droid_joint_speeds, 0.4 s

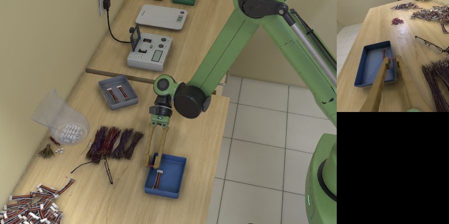R joints 17 49 159 54 104 -101, 654 18 32, -1 82 -57, 100 1 0, 16. Torso joints 189. Camera 427 957 1189, 14 -71 -69, -97 -22 3

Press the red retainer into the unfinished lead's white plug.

[-0.01, -0.08, -0.07, -0.02, 0.00, 0.35, 0.86, 0.000]
